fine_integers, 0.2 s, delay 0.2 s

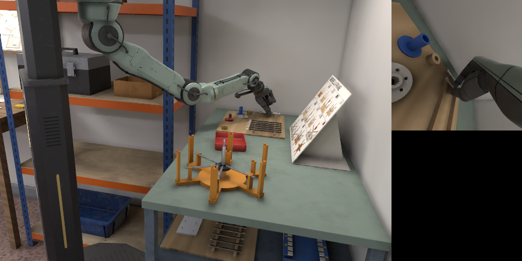R 935 76 34, 42 -28 -86, 72 68 13, 0, tips 19 46 149, 22 66 150, 8 52 80, -13 49 72. Base. Camera -207 -1142 470, 47 82 -32, 87 -49 3
93497,7554,3444,10742,23843,-1134,0,1921,4622,14859,2221,6622,15032,789,5181,7982,-1339,4948,7151,0,0,0

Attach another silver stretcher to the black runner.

93495,7562,5729,10745,23846,-1137,0,2059,5942,14396,2399,5409,14652,789,5281,7682,-1339,5048,6851,25,0,3
